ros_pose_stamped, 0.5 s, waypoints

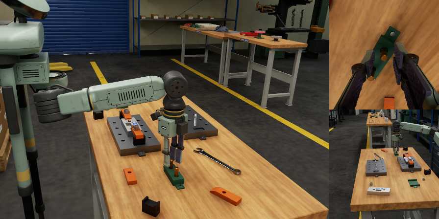R 584 -446 55, 0 0 -100, 86 51 0, 31. Base. Camera 283 -1236 540, 30 88 -35, 95 -31 3
pose: {position: {x: 0.5836, y: -0.4455, z: 0.0548}, orientation: {x: -0.497, y: -0.868, z: 0.001, w: 0.001}}
gripper: {position: 0.0314}
base: {forward: 0.0000, left: 0.0000, turn_left: 0.000}

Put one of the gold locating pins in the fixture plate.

pose: {position: {x: 0.5828, y: -0.4460, z: 0.0458}, orientation: {x: -0.497, y: -0.868, z: 0.001, w: 0.000}}
gripper: {position: 0.0000}
base: {forward: -0.0002, left: 0.0000, turn_left: 0.000}
